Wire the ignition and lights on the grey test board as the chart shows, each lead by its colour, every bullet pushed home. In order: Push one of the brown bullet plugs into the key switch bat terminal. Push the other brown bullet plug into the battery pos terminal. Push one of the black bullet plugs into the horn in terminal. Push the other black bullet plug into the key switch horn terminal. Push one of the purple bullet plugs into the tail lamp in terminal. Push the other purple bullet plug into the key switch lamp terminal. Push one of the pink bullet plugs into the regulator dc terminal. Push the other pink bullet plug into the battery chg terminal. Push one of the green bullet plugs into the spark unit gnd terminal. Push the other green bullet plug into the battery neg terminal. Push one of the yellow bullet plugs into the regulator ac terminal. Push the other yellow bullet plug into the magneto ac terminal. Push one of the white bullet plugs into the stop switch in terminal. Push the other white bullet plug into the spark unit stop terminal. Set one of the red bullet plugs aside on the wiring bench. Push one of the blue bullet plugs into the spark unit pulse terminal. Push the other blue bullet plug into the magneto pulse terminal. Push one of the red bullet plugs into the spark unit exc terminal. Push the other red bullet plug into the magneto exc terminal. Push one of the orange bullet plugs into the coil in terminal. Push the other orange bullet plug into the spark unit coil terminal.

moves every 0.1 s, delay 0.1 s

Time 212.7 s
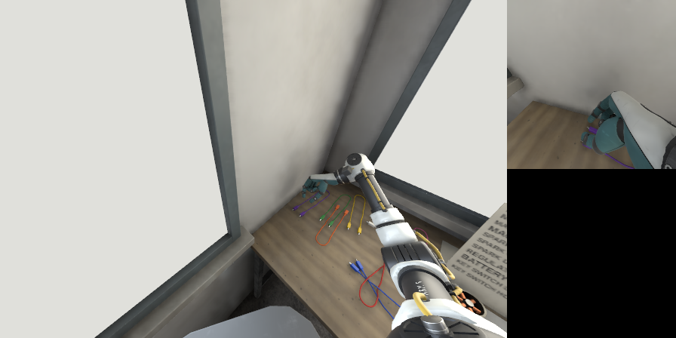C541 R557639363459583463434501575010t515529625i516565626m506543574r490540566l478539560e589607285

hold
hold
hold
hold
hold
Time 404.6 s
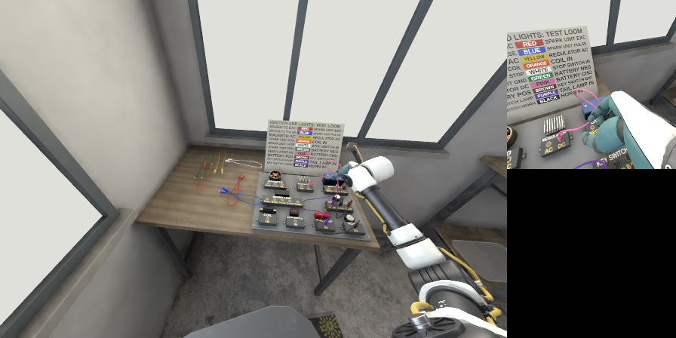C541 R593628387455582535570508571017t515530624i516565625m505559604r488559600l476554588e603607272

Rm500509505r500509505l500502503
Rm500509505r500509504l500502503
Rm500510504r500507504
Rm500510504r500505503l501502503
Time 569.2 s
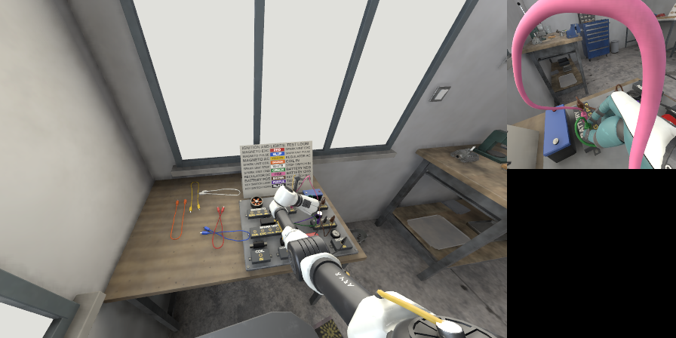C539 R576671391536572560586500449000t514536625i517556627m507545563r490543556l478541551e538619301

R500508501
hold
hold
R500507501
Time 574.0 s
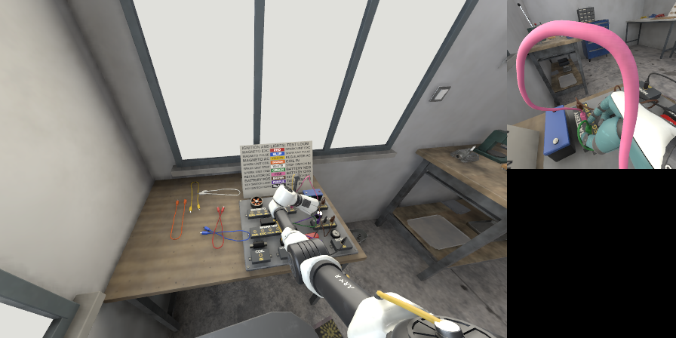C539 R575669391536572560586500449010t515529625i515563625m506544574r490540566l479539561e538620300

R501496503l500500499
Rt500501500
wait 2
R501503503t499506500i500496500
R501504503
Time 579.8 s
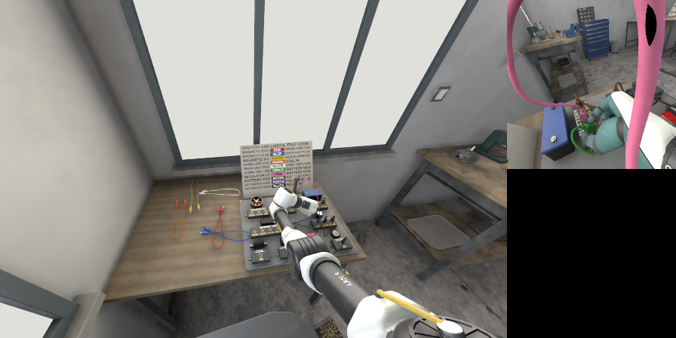C539 R575673391536572560586500449009t515530624i515563625m506544575r490540566l479539559e538619302

R502497500t500505500i501495500
R502500501t500501500i500498500
Rt500505498i500494498m500499499
Rt501510497i501489497m500500497r500501498l500500498
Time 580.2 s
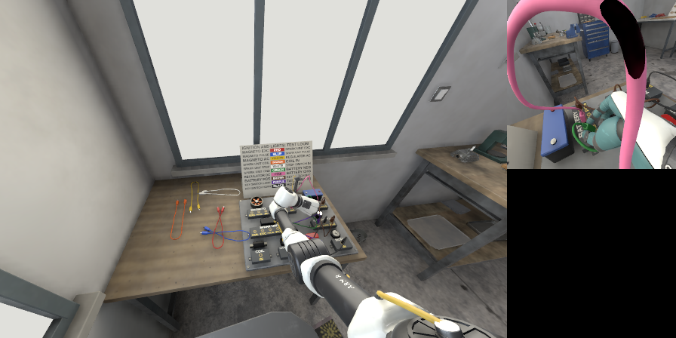C539 R576671390536572560586500449004t515533625i516559626m506544575r490540566l479539559e538621300

R501502503t501513496i502487496m500500497r500500497l501500497
Rm500500497
Rm500500497r500500497l501501498
Rm500500497r500500497l500500498
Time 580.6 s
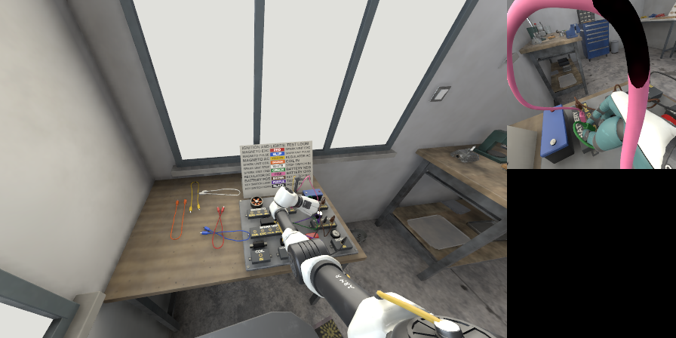C539 R576671390536572560586500449001t515535624i516557626m506544571r491540563l479539557e538620300

Rm500500497l500500498
Rt501514496i502486495m500500497r499500497l500500498
R501500503m500500497l500501498
R501500505m500500497r500501497l500501498
R502500507t502515495i503485494m500500497r500501498l500501498
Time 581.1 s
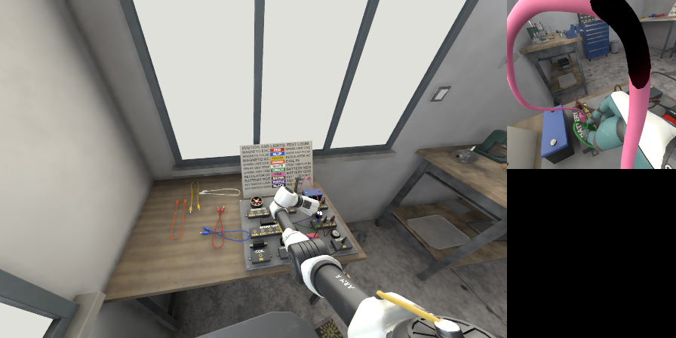C539 R576671390536572560586500449000t515536624i516558626m507544566r490540558l479540553e538620300

R502501509m500500497
R502501511m500501498r500501499l500501499
R502502511
R502504509
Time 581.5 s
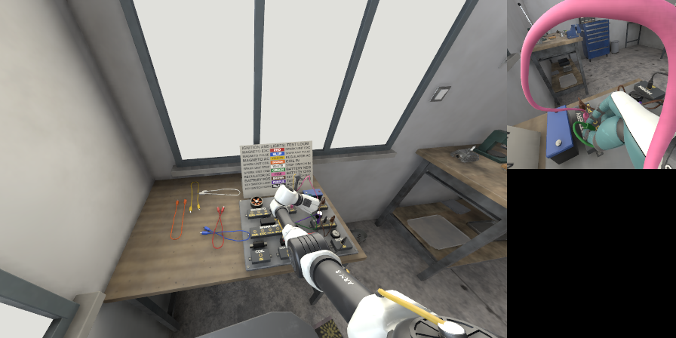C539 R576671393536572560586500449001t515536624i517557626m507545563r490541557l478542551e538618303

R501505506t501515495r499502499
R500505505
R500505504
R500505504
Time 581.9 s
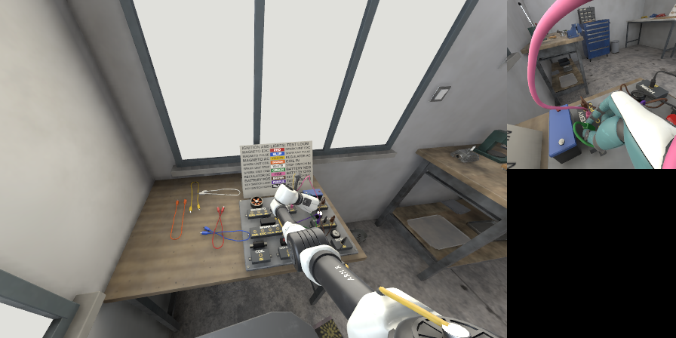C539 R577671394536572560586500449001t515536624i517557626m507545563r490543556l478542551e538615305

hold
hold
R501504503
hold
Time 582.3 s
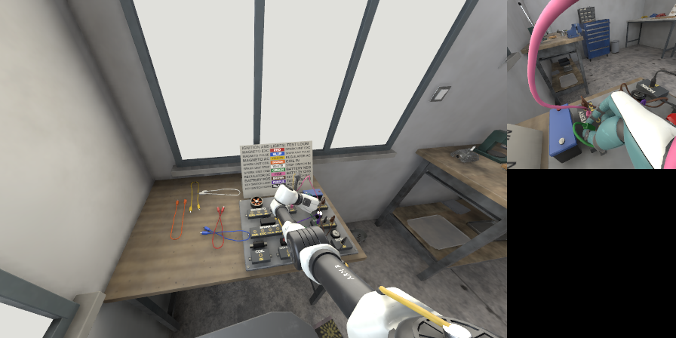C539 R577672394536572560586500449001t515536624i517557626m507545563r490543556l478542551e538615306

hold
R500502503
R500501503
R499501503
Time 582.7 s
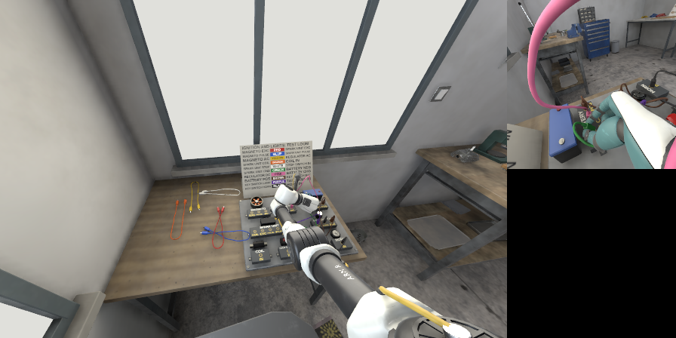C539 R577672394536572560586500449001t515536624i517557626m507545563r490543556l478542551e538615306

R498501503
R498503503
R499504503
R500505504
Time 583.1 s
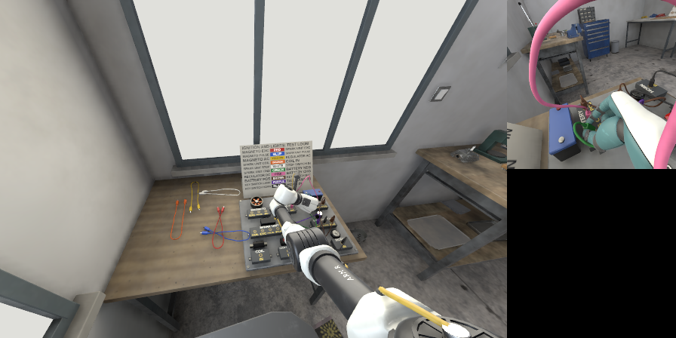C539 R576672394536572560586500449001t515536624i517557626m507545563r490543556l478542551e537615305

R501505504
R501504504
hold
hold
R500503502t502519493i502481492
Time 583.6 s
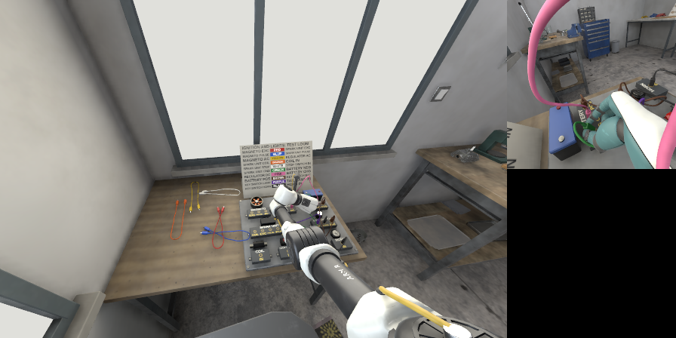C539 R576672394536572560586500449001t515536624i517557626m507545563r490543556l478542551e537615306

R500503501t502520493i502480492
R500503498i504480492
R499504497
R499505496
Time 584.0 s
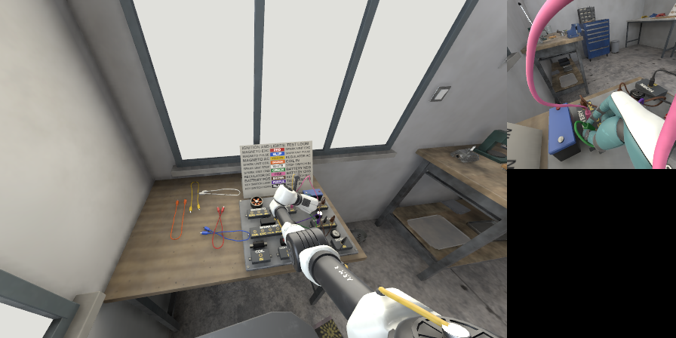C539 R576672393536572560586500449000t515536624i516557626m507545563r490543556l478542551e537616305

R500504497
R501504497
R501503498
hold
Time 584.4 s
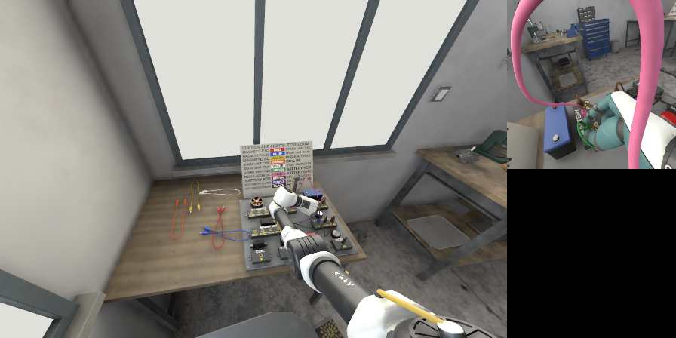C539 R575672391536572560586500449000t512536624i525554625m507545563r490543556l478542551e538619302

hold
hold
hold
hold
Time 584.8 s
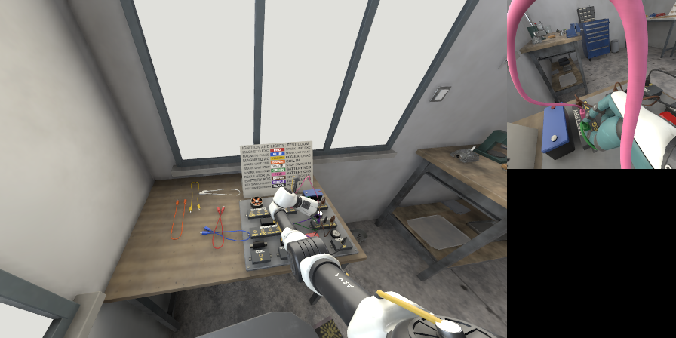C539 R575672391536572560586500449000t510536624i524553625m507545563r490543556l478542551e538620301

hold
hold
hold
hold
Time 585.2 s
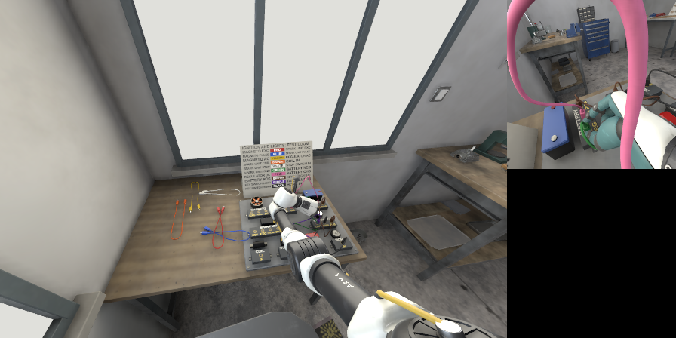C539 R575672391536572560586500449000t510536624i524553625m507545563r490543556l478542551e538620301

hold
hold
hold
hold
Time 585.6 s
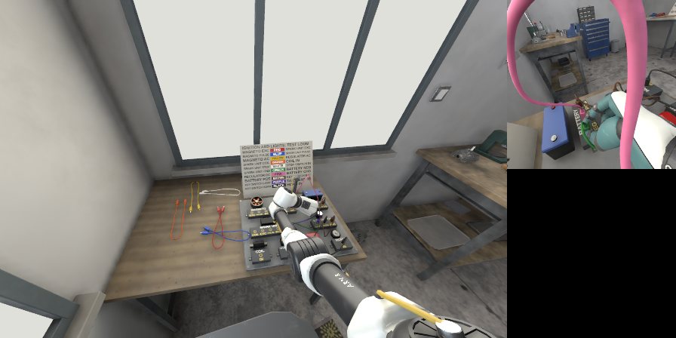C539 R575672391536572560586500449000t510536624i524553625m507545563r490543556l478542551e538620301

hold
hold
hold
hold
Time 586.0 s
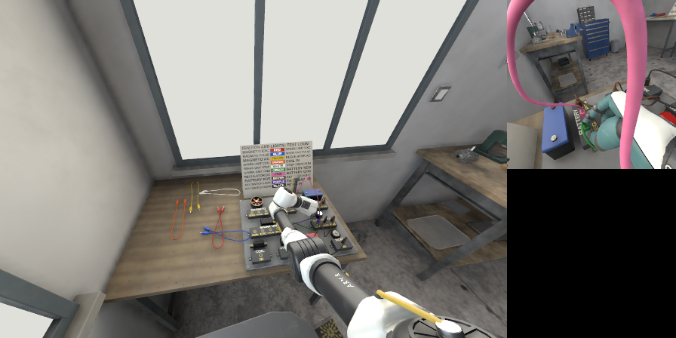C539 R575672391536572560586500449000t509537624i524553625m507545563r490543556l478542551e538620301

hold
hold
hold
hold
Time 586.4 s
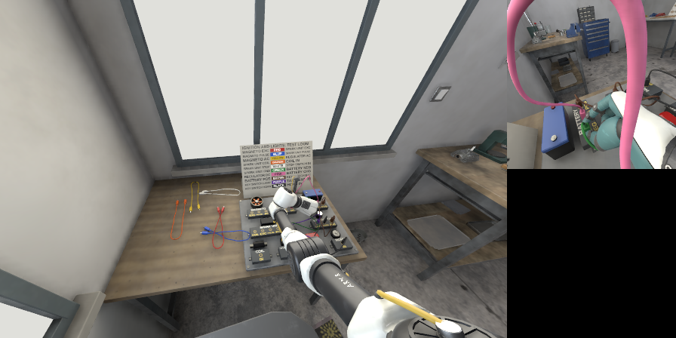C539 R575672391536572560586500449000t509537624i524553625m507545563r490543556l478542551e538620301

hold
hold
hold
hold
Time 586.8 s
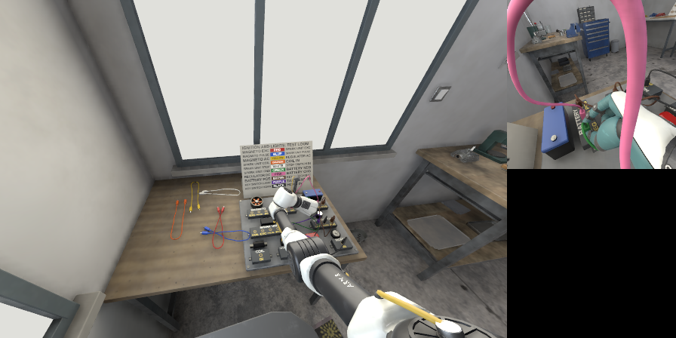C539 R575672391536572560586500449000t509537624i524553625m507545563r490543556l478542551e538620301

hold
hold
hold
hold
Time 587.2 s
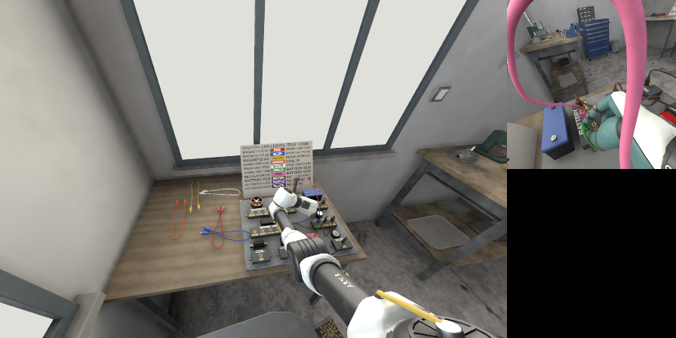C539 R575672391536572560586500449000t508537623i524552625m507545563r490543556l478542551e538620301

hold
hold
hold
hold
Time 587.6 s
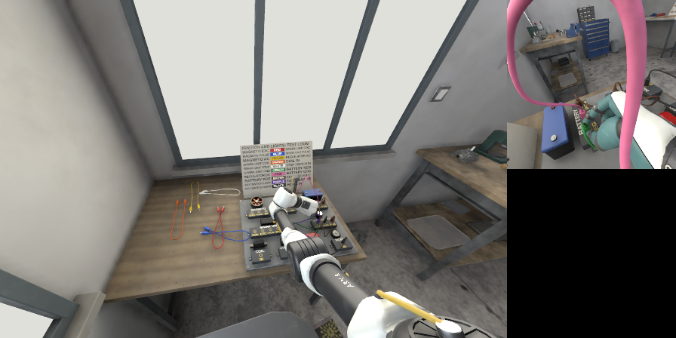C539 R575672391536572560586500449000t508537623i524552625m507545563r490543556l478542551e538620301

hold
hold
hold
hold
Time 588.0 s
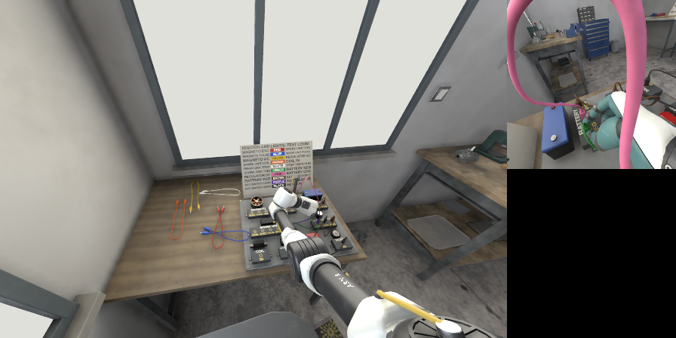C539 R575672391536572560586500449000t508537623i524552625m507545563r490543556l478542551e538620301

hold
hold
hold
hold
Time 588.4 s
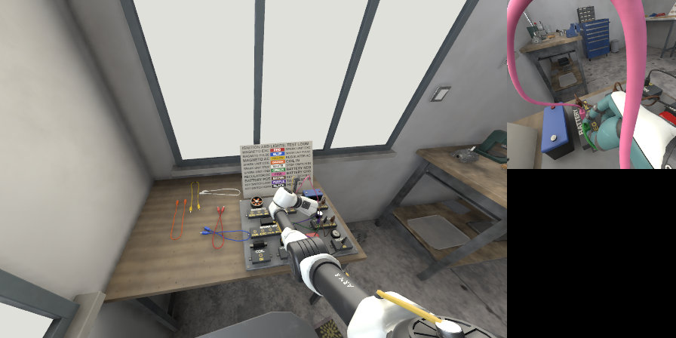C539 R575672391536572560586500449000t508537623i524552625m507545563r490543556l478542551e538620301

hold
hold
hold
hold
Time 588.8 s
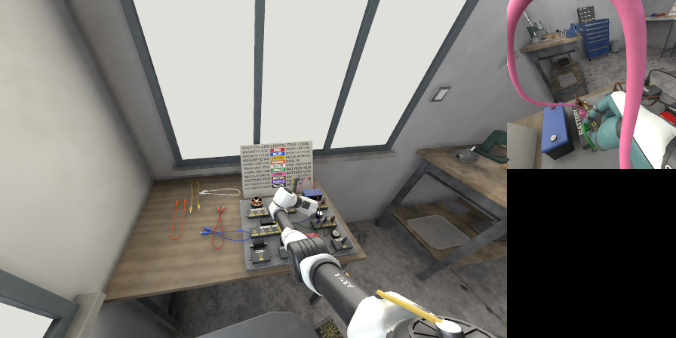C539 R575672391536572560586500449000t507538623i524552625m507545563r490543556l478542551e538620301

hold
hold
hold
hold
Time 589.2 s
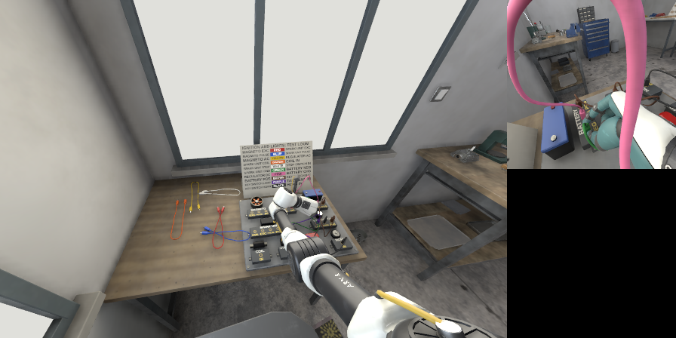C539 R575672391536572560586500449000t507538623i524552625m507545563r490543556l478542551e538620301

hold
hold
hold
hold
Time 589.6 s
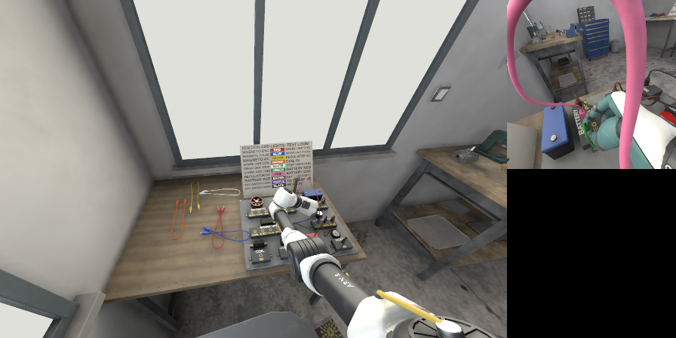C539 R575672391536572560586500449000t507538623i524552625m507545563r490543556l478542551e538620301

hold
hold
hold
hold
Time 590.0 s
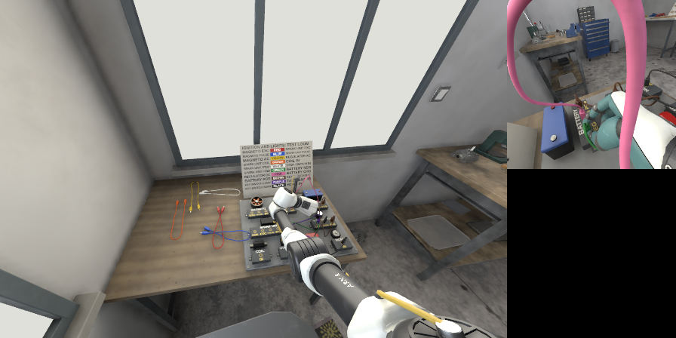C539 R575672391536572560586500449000t507538623i524552625m507545563r490543556l478542551e538620301

hold
hold
hold
hold
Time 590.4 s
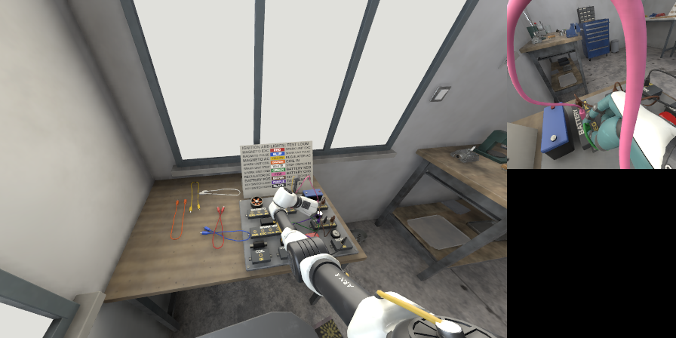C539 R575672390536572560586500449000t506538623i524552625m507545563r490543556l478542551e538620301

hold
hold
hold
R502504503t510516495i495487494
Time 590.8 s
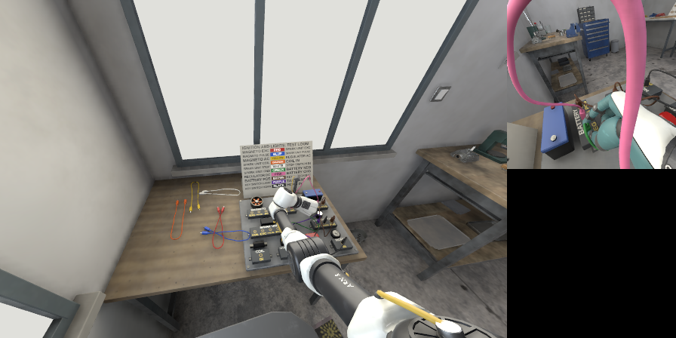C539 R575672390536572560586500449000t506538623i524552625m507545563r490543556l478542551e538620301

Rt510514496i495489495
Rt510513496
Rt511514496i500488495
Rt511514497i500489496
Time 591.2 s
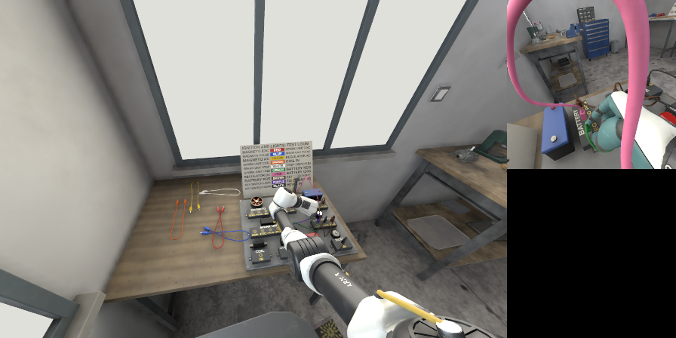C539 R575672391536572560586500449000t505536623i518553625m507545563r490543556l478542551e538619301

hold
Ri501490496
hold
hold
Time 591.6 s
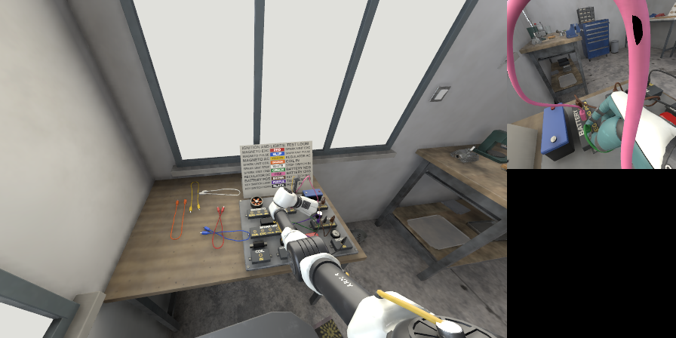C539 R575672391536572560586500449000t506534624i517553625m507545563r490543556l478542551e538619301

R501505502t511521494i503485494
R502506502t511522493i503484493
hold
R504505503
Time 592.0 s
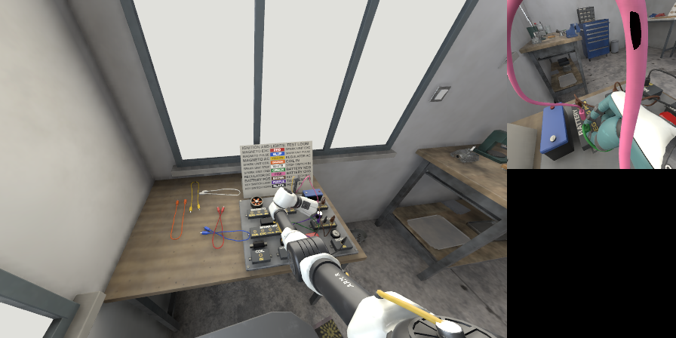C539 R575673390536572560586500449000t507536624i524551625m507545563r490543556l478542551e538620301

R506505503i492488494
hold
hold
R504507502i501483492
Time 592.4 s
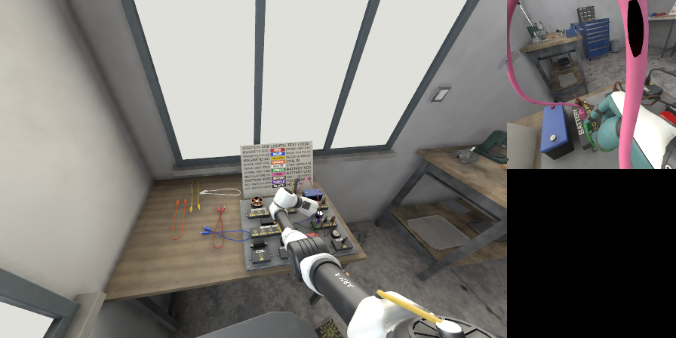C539 R576673391536572560586500449000t504538623i519553625m507545563r490543556l478542551e538619301

hold
hold
R502506502t512518495i502487495
R502505503t512515496i501490496
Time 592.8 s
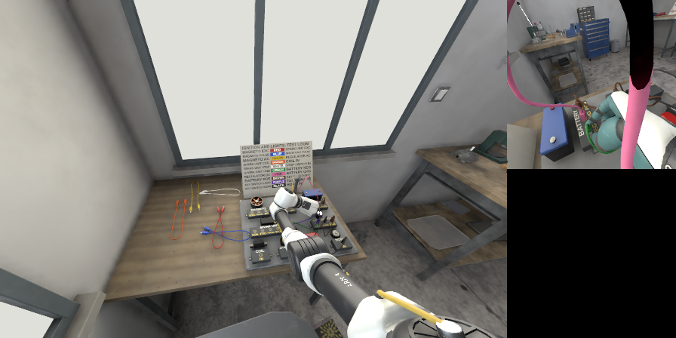C539 R576673391536571560586500449000t504536623i517552625m507545563r490543556l478542551e538619302

R502503503t512513497i501491497
R502502504t511512498i500492497
Rt510511498i500493498
Ri501494498
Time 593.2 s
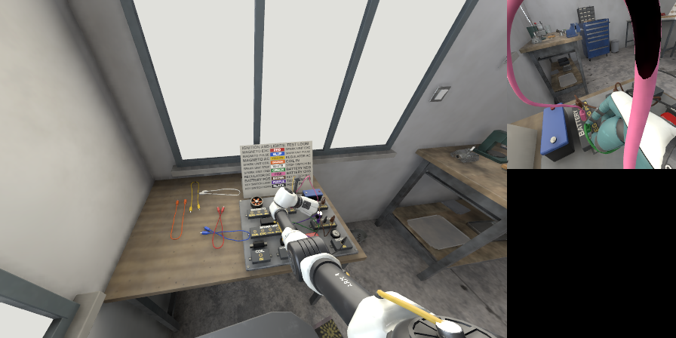C539 R576672391536572560586500449000t506534624i517553625m507545563r490543556l478542551e538619301

Rt509512498m500500501r500500501
Rl501500501
Rt508511498i500494498m500499501r500499501l501499501
Rm500499501r500499501
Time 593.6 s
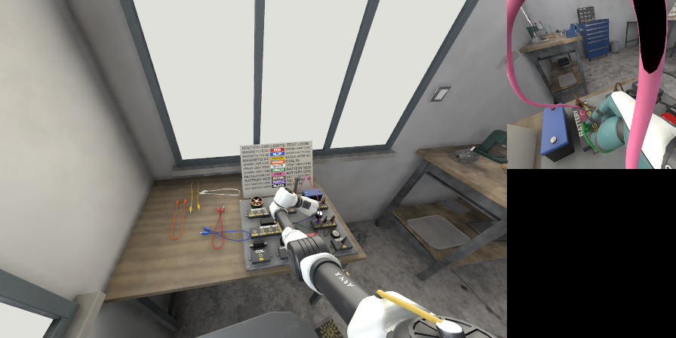C539 R576672391536572560586500449001t508534625i517554626m507545564r490543556l478542551e538619301

hold
Rm500500501r500500501l500500501
hold
Rt507510498i501494498m500500501r500500501
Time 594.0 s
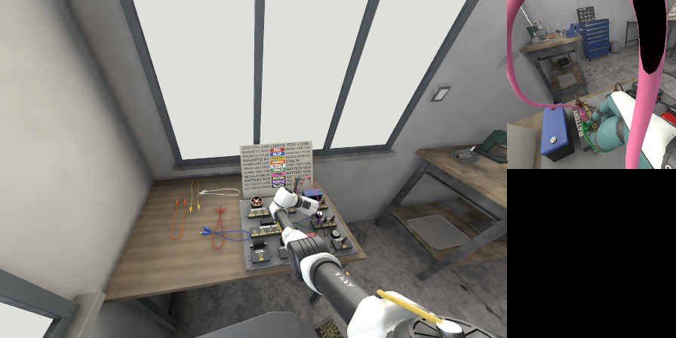C539 R576672391536572560586500449001t509533625i516555626m507544565r490542558l478541552e538619301

R501503503t506509498i501495498m500500502r500500501l501499501
Rm500499502r500499502
Rt506508499i501496499m500499503l501499502
Ri500496499r500500502
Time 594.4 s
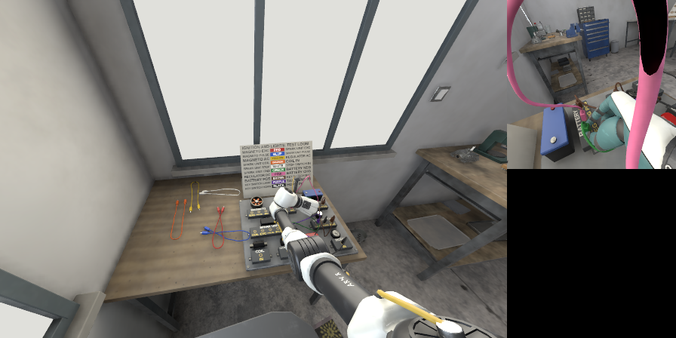C539 R576673391536572560586500449001t510533625i517555626m507544567r490542559l479540554e538619301

Rm500500502r500500502l500500502
hold
Rm500500501
Rm500500501r500500501
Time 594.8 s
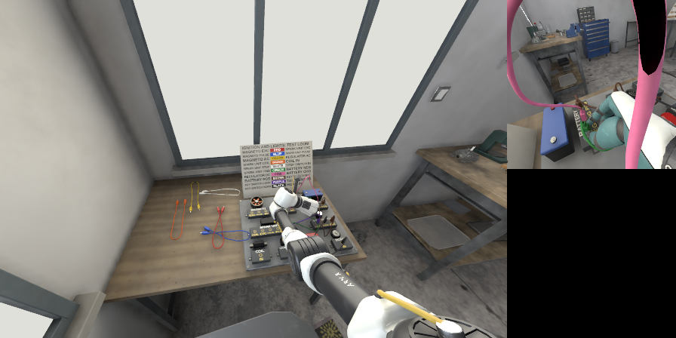C539 R576673391536572560586500449001t511533626i516555626m507543569r490541562l479540556e538619301

Rt504508498
R500502503t504506498i500499499m500500502r500499501l500500501
Rt504501499i500504500m500500503r500500502l500500502
Rt504498499i499507500m500500504r500499503l501499503
Rt503497499i499507500r500500502
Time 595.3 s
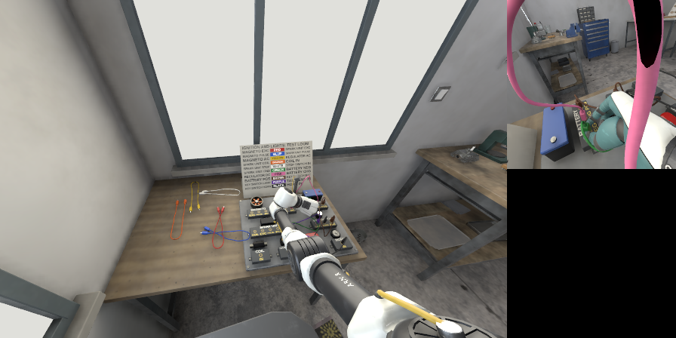C539 R575673391536572560586500449002t512533625i516557626m507543572r490541563l478540557e538619301

R501502503t502497499i499505499r500500502l500500501
Ri500502500r500500501
hold
Rt500501500i500499500
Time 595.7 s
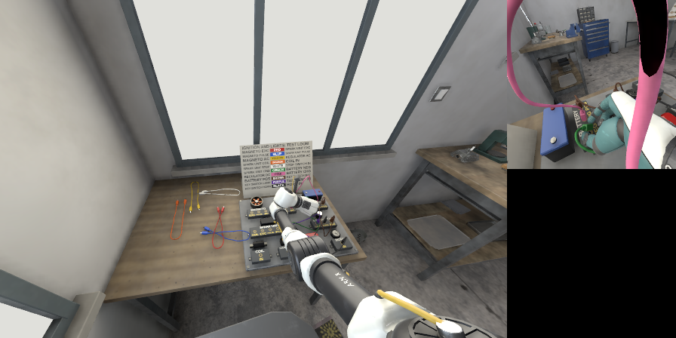C539 R576673391536572560586500449009t515530624i515563625m507543575r490540566l478539559e538619301

R500501503i500499500
R500500503i499500500
R500498503i500501500
R500496502
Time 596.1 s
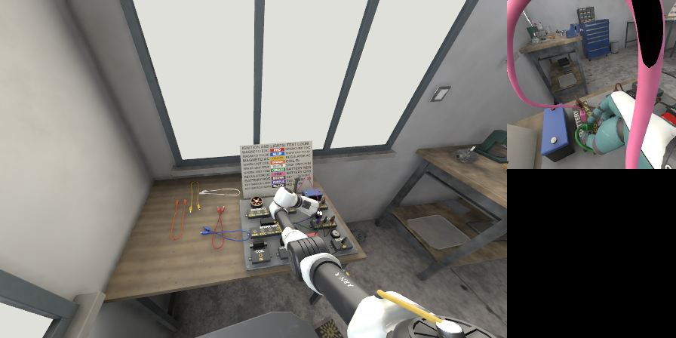C539 R576672391536572560586500449008t515530624i515563626m507543574r490540566l478539559e538619301

R500493502
R501492502
R501492502
R501493502
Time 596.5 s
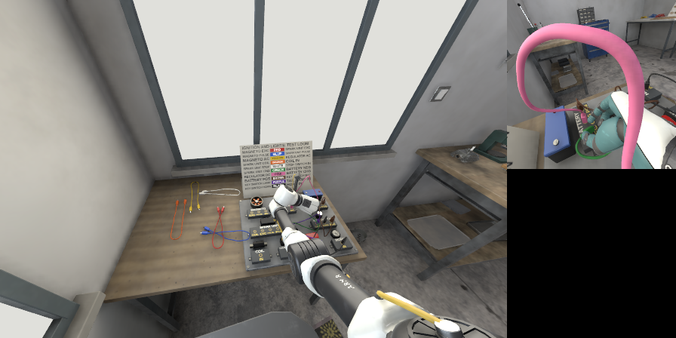C539 R575669391536572560586500449008t515531624i515564625m507543574r490540566l478539559e538621300

hold
hold
hold
hold
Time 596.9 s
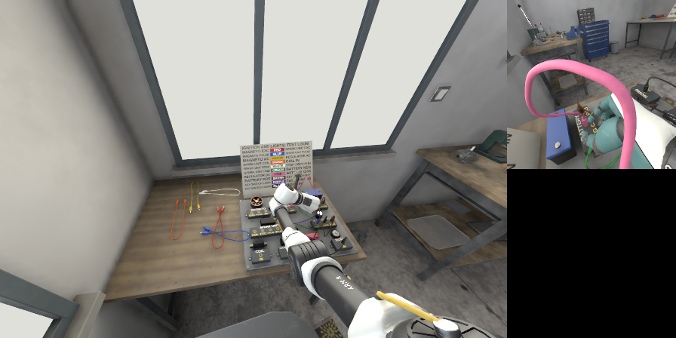C539 R575667390536572560586500449008t515531624i515564625m507543574r490540566l478539559e539621299

R499497498t500496501i500504500
R498493493
R497491489
R497492490
R497492490
